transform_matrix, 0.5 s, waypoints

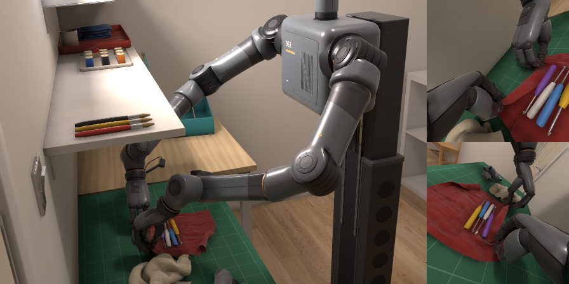R 600 -100 795, -2 3 -100, 17 98 2, 0, tips 18 44 120, 25 58 123, 6 59 123, -13 57 121. L 613 64 822, 4 -3 -100, -91 41 -5, 0, tips 17 -43 121, 24 -57 124, 6 -55 124, -13 -51 121. Base. Camera 732 1206 1581, -25 -89 -38, -95 29 -6
right matrix: -0.985 0.171 -0.017 0.600 0.171 0.985 0.027 -0.100 0.021 0.023 -0.999 0.795; gripper: 0.000; thumb: 0.018 0.044 0.120; index: 0.025 0.058 0.123; middle: 0.006 0.059 0.123; ring: -0.013 0.057 0.121
left matrix: -0.407 -0.913 0.042 0.613 -0.913 0.406 -0.028 0.064 0.009 -0.050 -0.999 0.822; gripper: 0.000; thumb: 0.017 -0.043 0.121; index: 0.024 -0.057 0.124; middle: 0.006 -0.055 0.124; ring: -0.013 -0.051 0.121
base: 0.000 0.000 0.000

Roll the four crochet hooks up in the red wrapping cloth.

right matrix: -0.985 0.171 -0.019 0.600 0.170 0.985 0.035 -0.098 0.025 0.031 -0.999 0.795; thumb: 0.019 0.053 0.117; index: 0.024 0.049 0.120; middle: 0.006 0.056 0.122; ring: -0.013 0.055 0.121
left thumb: 0.019 -0.056 0.116; index: 0.023 -0.046 0.120; middle: 0.006 -0.052 0.123
